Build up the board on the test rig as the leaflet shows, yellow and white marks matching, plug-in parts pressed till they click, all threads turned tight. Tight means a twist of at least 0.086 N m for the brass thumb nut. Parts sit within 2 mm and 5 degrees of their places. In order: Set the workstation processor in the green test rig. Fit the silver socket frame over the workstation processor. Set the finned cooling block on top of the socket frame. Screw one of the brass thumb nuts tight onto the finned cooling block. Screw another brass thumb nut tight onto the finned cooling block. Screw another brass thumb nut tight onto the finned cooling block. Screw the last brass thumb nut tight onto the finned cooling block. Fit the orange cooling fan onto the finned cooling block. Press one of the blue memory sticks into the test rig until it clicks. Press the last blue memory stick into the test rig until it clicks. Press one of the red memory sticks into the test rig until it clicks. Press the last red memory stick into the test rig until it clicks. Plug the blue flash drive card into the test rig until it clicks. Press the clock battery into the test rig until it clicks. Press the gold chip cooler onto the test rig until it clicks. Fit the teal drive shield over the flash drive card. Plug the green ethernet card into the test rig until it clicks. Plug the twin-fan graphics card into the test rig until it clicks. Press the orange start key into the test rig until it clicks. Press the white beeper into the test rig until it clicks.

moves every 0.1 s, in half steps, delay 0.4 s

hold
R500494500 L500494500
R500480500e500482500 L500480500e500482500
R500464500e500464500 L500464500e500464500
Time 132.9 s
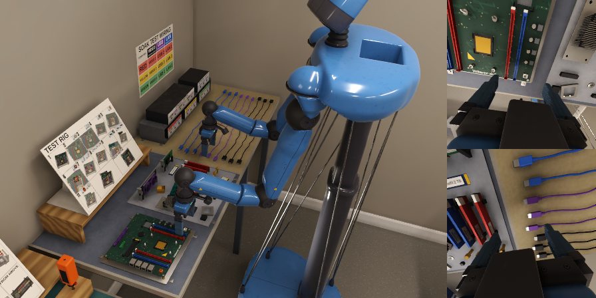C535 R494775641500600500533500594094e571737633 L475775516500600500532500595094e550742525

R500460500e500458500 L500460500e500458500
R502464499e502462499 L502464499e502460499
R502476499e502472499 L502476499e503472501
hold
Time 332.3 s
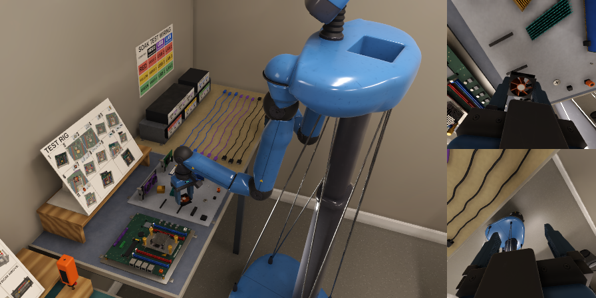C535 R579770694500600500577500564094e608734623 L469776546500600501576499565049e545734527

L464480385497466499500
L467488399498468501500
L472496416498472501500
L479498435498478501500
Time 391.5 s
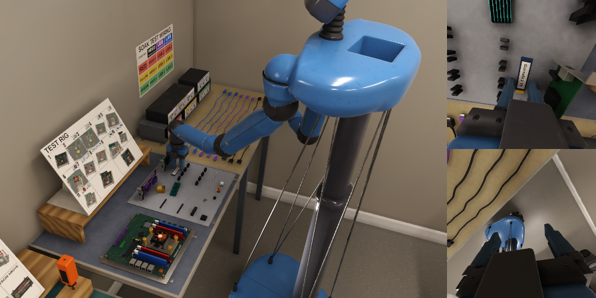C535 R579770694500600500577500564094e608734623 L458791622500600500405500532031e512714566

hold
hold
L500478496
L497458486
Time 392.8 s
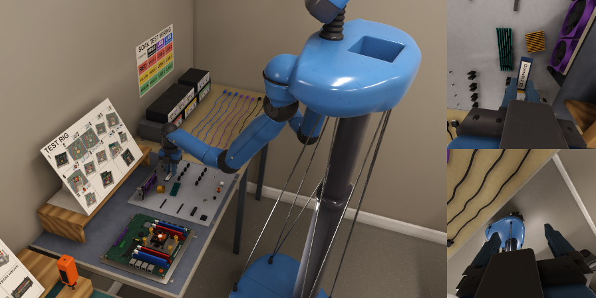C535 R579770694500600500577500564094e608734623 L451781597500600501405500532021e516723552

L473496386
L472496384
L473496386
L474498388
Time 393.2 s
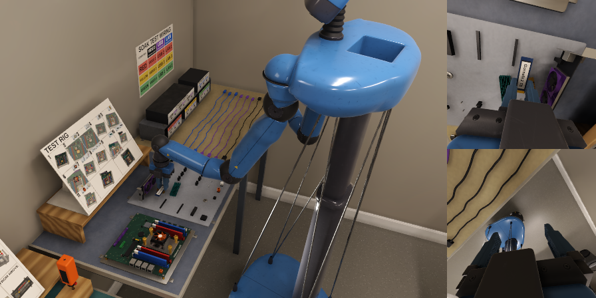C535 R579770694500600500577500564094e608734623 L445780568500600500405500532021e519727538

L474498388
L474500390
L473500391
L473500392
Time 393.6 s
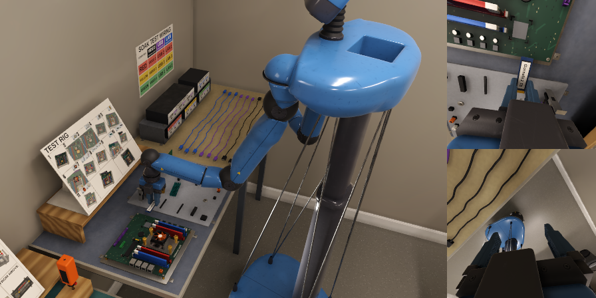C535 R579770694500600500577500564094e608734623 L439779545500600501405500532021e518728532

L475500398
L479500407
L483500423
L486500441
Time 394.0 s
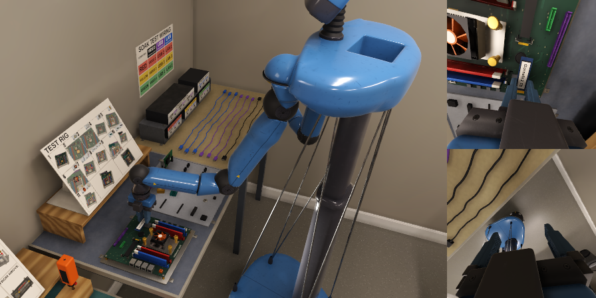C535 R579770694500600500577500564094e608734623 L433780518501600501405500532021e512725522

L490498459
L496498478
hold
hold
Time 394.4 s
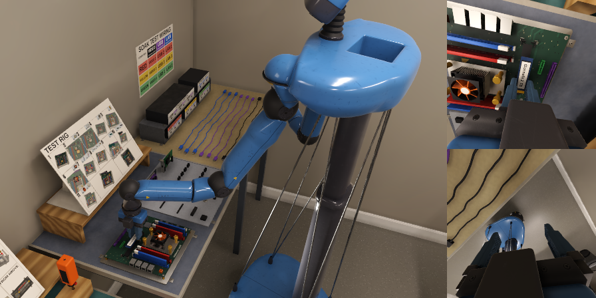C535 R579770694500600500577500564094e608734623 L429780501501600500405500532021e508723517

hold
hold
hold
hold
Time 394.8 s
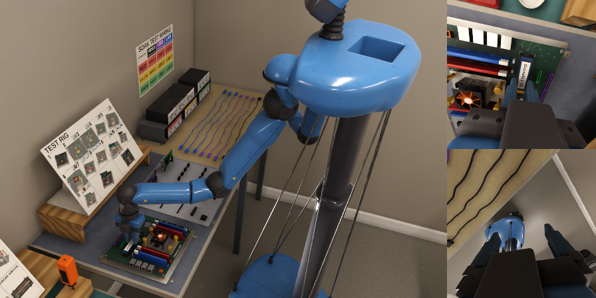C535 R579770694500600500577500564094e608734623 L428780497500600500405500532021e506721515

L500512500
L500522500
L500520500
L498516501
L500514500
L500512500
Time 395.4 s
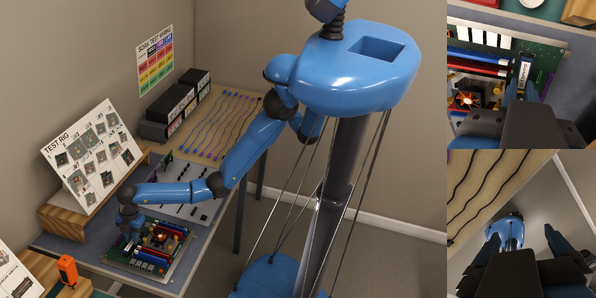C535 R579770694500600500577500564094e608734623 L428782497501600500405501532021e506721515

hold
hold
hold
L500512500
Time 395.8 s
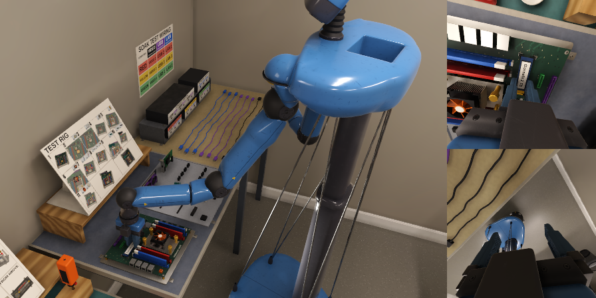C535 R579770694500600500577500564094e608734623 L428785497501600500405501532021e505721515

L500518500
L500526500
L500534500
L500536500
L500540500
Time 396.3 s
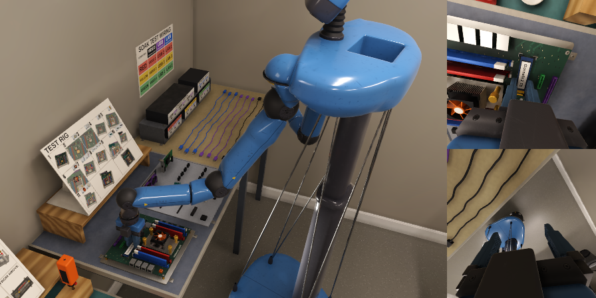C535 R580770694499600500577501564094e608734623 L428785497500600500405500532021e505721515

L500542500
L500540500
L500532500
L500524500
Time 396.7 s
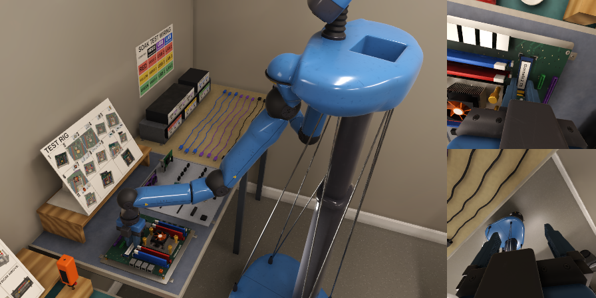C535 R581770695499600500577501564094e608734623 L428786497500600500405500532021e505721514

L500516500
L500510500
L500506500
L500504500
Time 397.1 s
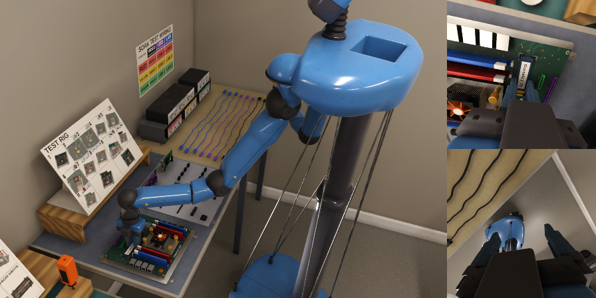C535 R581770695499600500577501564094e608734623 L428786497499600500405500532021e505721515

hold
hold
L500502500
L500500500
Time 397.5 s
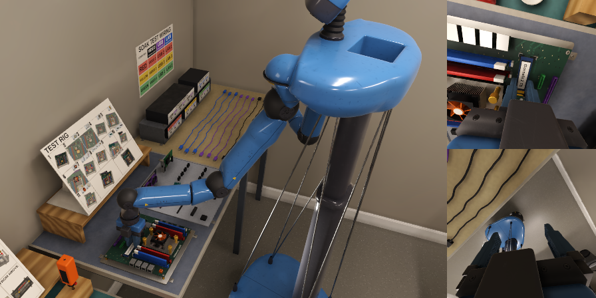C535 R580770694500600500577500564094e608734623 L428786497500600500405500532021e506722515

L500498500
L500496500
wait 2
L500496500500500500510
L500496500500500500505
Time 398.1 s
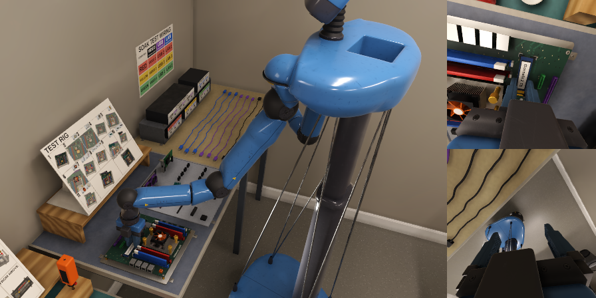C535 R579770694500600500577500564094e608734623 L428786497500600500405500532021e506722515

hold
hold
hold
hold
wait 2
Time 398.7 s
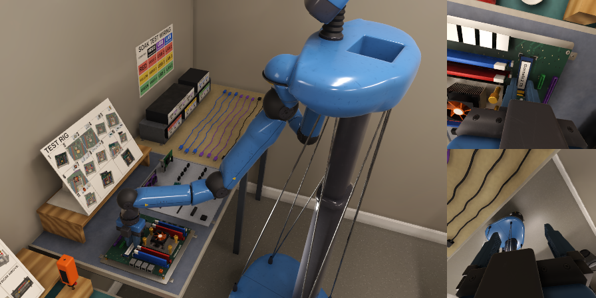C535 R579770694500600500577500564094e608734623 L428785497500600500405500532025e506722515

L500478500
L503452503
L514438514
L529438530499498498503
L551458555499496498500
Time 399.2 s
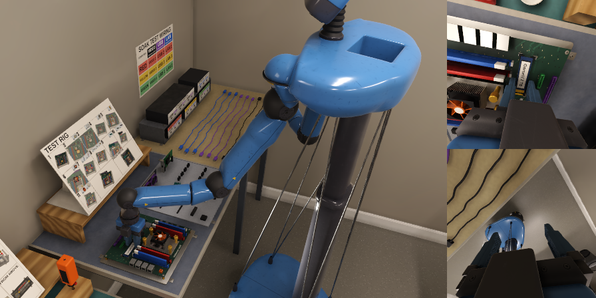C535 R579770694500600500577500564094e608734623 L428784497500600500405500532026e506722515

L573486577502494499500
L581502587502492499500
L583510588500494500500
L583516588500494500500
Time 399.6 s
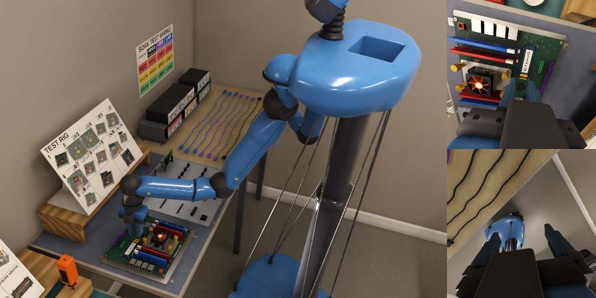C535 R579770694500600500577500564094e608734623 L434771504500600499405500531029e512725518

L583518588501492497503
L581520589501494497500
L581522587502494499500
L581522587502494499500
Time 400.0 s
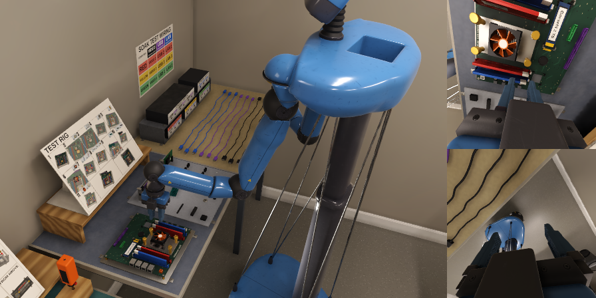C535 R579770694500600500577500564094e608734623 L450772521499600500404500527029e526731523

L580522585500494500500
L577522582500494500500
L573524579502494499500
L565522569502494499500
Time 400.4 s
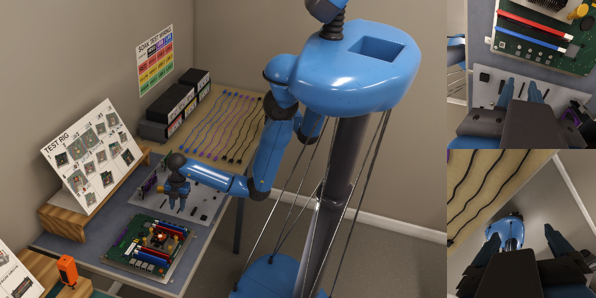C535 R579770694500600500577500564094e608734623 L468776540500600500402500522032e543734526

L555518558502494499500
L541514546
L528510534502498499500
L515504518
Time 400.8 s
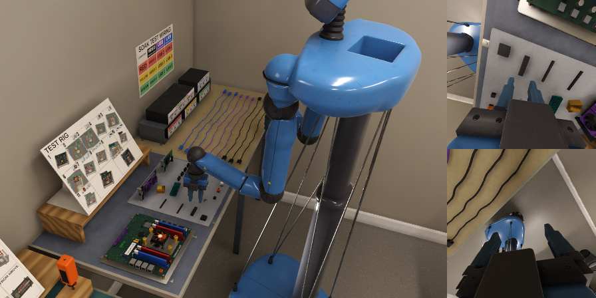C535 R579770694500600500577500564094e608734623 L486781560500600499401500517032e556734523

hold
hold
hold
hold
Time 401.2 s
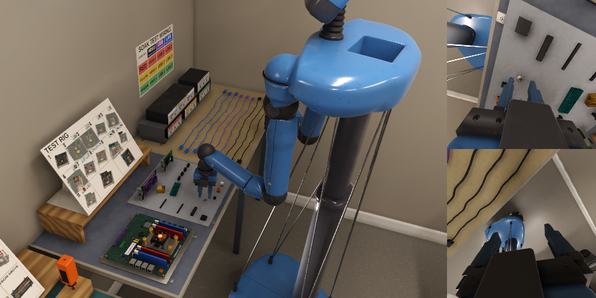C535 R579770694500600500577500564094e608734623 L493784567500600500401500515032e558734521

L500518500
L499532498
L499532498
L500526500
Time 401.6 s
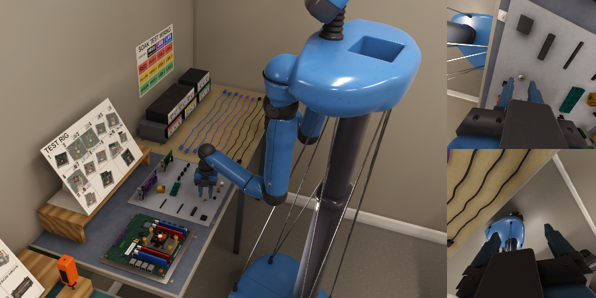C535 R579770694500600500577500564094e608734623 L493784567500600500401500515032e558734521

L500516500
hold
hold
L500500500500500500497
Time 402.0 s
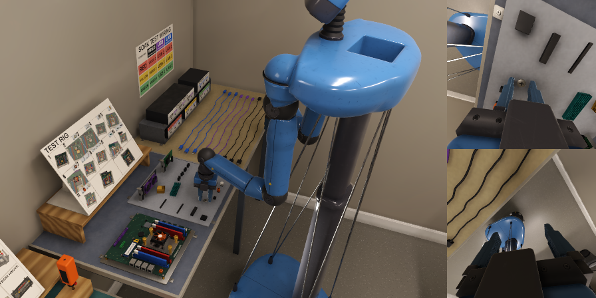C535 R579770694500600500577500564094e608734623 L493790567500600500401500515032e558734521

hold
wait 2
L502500499500500500497
hold
L500500500500500500497
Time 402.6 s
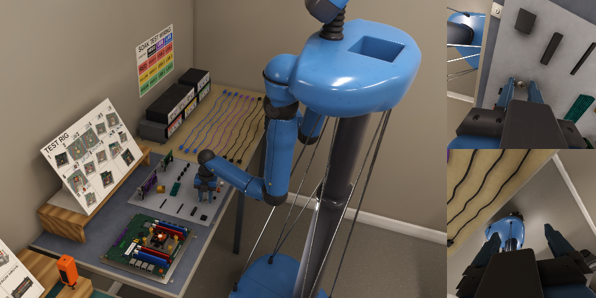C535 R579770694500600500577500564094e608734623 L493791567500600500401500515031e558734521

hold
L500500500500500500497
hold
L500500500500500500497
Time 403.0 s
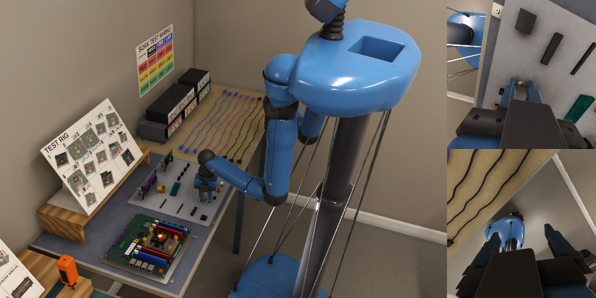C535 R579770694500600500577500564094e608734623 L493791567500600500401500515025e558734520

hold
hold
hold
L497480497
L489460489
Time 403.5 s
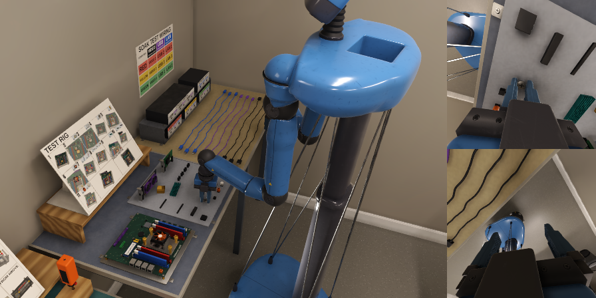C535 R579770694500600500577500564094e608734623 L493791567500600500401500515019e558734520

L464460469500502500500
L440470446500506500500
L426474432500508500500
L420476426500508500500
L417478423498506501500
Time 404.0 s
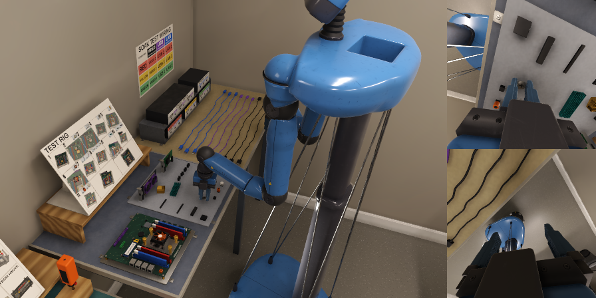C535 R580770694500600500577500564094e608734623 L490785564500600500401500516019e557734522

L417478423498506501500
L417478423498508501500
L417478423498508501500
L415480424498508501500
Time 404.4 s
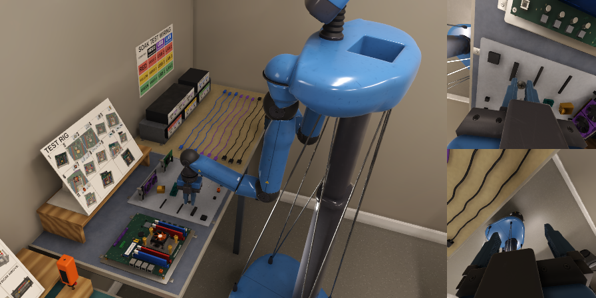C535 R579770694500600500577500564094e608734623 L472779548500600500402500521019e548735526

L417482423500508500500
L420490426500506500500
L426500430498506501500
L440516444
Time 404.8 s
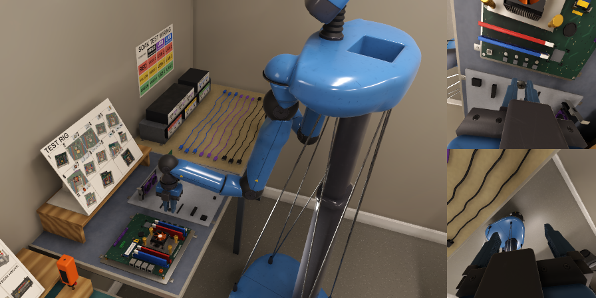C535 R579770694500600500577500564094e608734623 L454775531500600500404500527019e532732526

L454530460498504501500
L469530471
L480524482501502502500
L490514491
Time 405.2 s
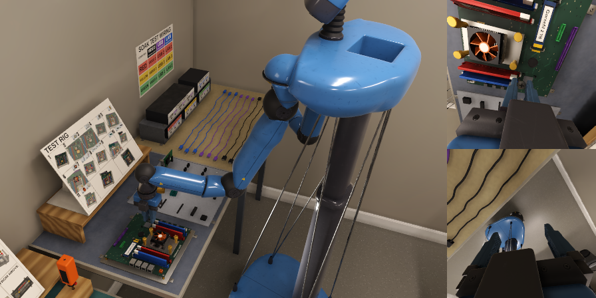C535 R579770694500600500577500564094e608734623 L439774517501600500405501530019e519729523

hold
hold
hold
hold
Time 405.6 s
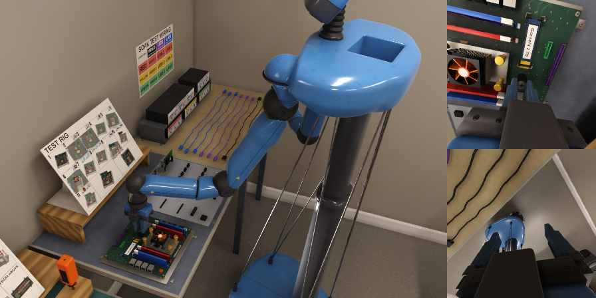C535 R579770694500600500577500564094e608734623 L433780511501600500405500532019e512725520

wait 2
L500510500
L501520502
L501520502
L500514500
L500512500
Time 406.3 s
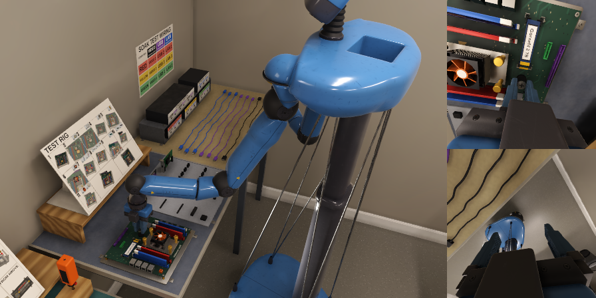C535 R579770694500600500577500564094e608734623 L433781511500600500405500532019e512725520

L500512500
hold
L500506500
hold
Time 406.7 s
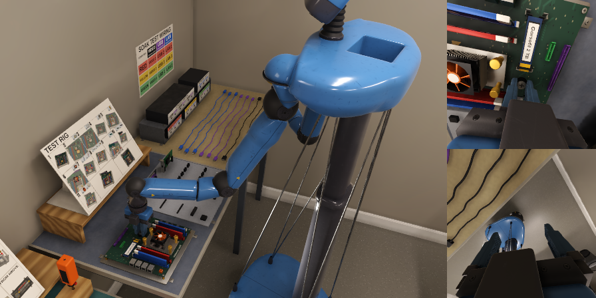C535 R579770694500600500577500564094e608734623 L433785511500600500405500532019e512725520

hold
L500506500500500500505
hold
hold
hold
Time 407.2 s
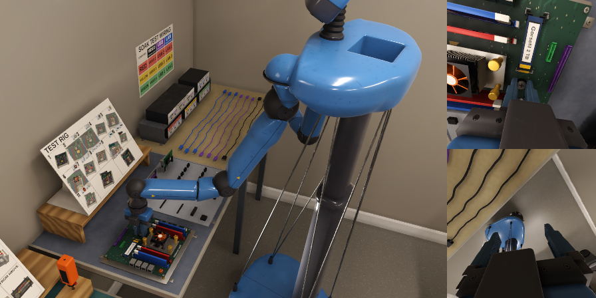C535 R580770694500600500577500564094e608734623 L433785511500600500405500532019e512725520

hold
hold
L502498499
L502490499500500500489
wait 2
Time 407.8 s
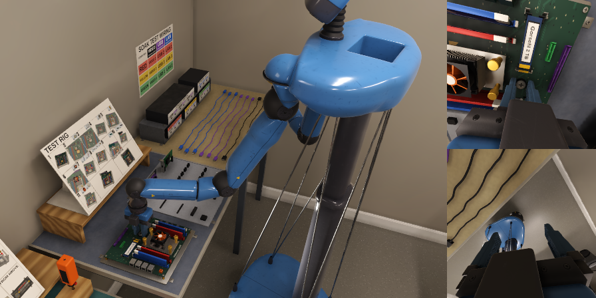C535 R580770694500600500577500564094e608734623 L433785511500600500405500532024e512725520

L502498499
hold
hold
hold
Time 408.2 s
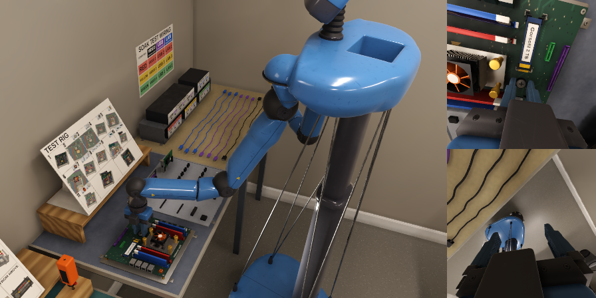C535 R579770694500600500577500564094e608734623 L433784511500600500405500532024e512725520

hold
hold
L500502500
L500504500
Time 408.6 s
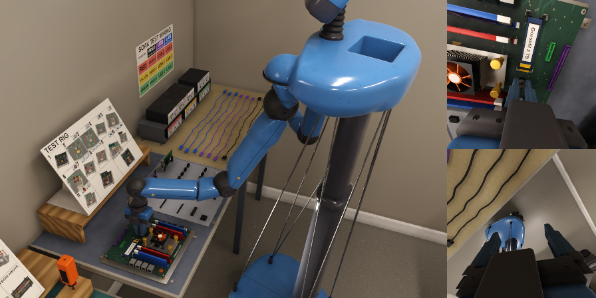C535 R579770694500600500577500564094e608734623 L433784511500600500405500532013e512725520

L500506500
L500506500
hold
hold
hold
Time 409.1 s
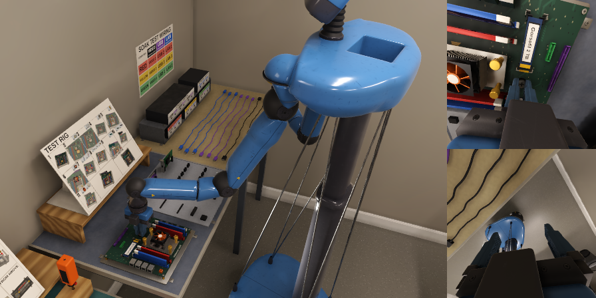C535 R579770694500600500577500564094e608734623 L433785511500600500405500532013e512725520

L500510500
L500514500
L500520500
L500524500
L500528500
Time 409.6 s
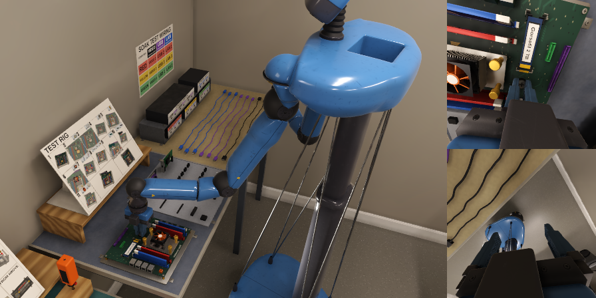C535 R580770694500600500577500564094e608734623 L433785511500600500405500532013e512725520

L500530500
L500532500
L500530500
L500524500
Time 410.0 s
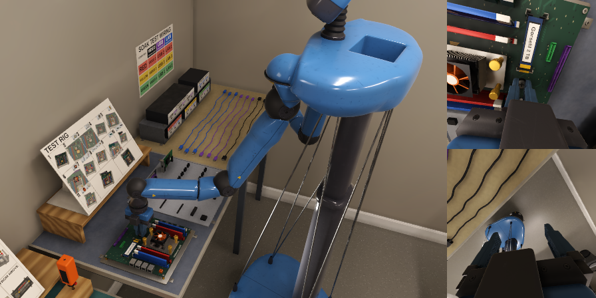C535 R580770695499600500577501564094e608734623 L433785511499600500405499532013e512725520

L500518500
L500512500
L500508500
L500504500
hold
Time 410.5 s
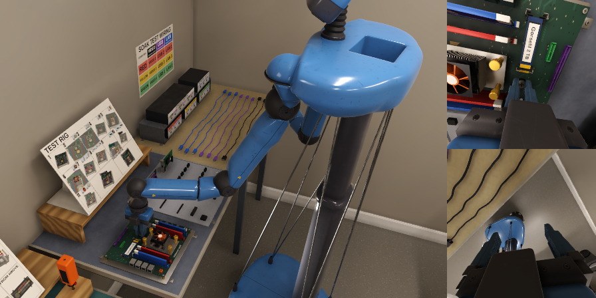C535 R580770694499600500577501564094e608734623 L433785511499600500405499532013e512725520

hold
L500480506500502500500
L503460518500508500509
L506466555500526500500
L513484596500546500520
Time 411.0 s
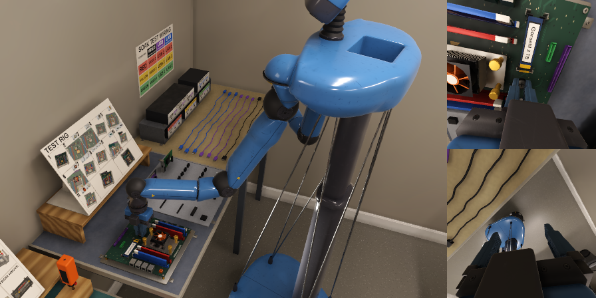C535 R580770694500600500577500564094e608734623 L433785511500600500405500532013e512725520

L518492618500558500500
L518498624500560500514
L519502626502562499500
L518502624502562499503
